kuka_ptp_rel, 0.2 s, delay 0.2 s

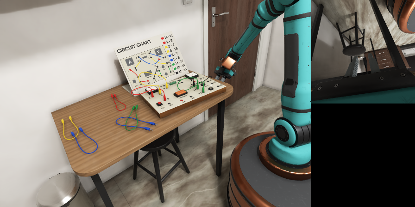R joints -2 10 129 45 69 -139, 544 160 679, -28 65 -70, -92 -40 0, 30. Base. Camera -513 671 1298, 85 -8 -52, -18 -97 -15

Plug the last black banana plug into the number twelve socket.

PTP_REL {A1 -2.18, A2 -1.18, A3 0.37, A4 -1.47, A5 -2.09, A6 2.81}
GRIP(23.1)
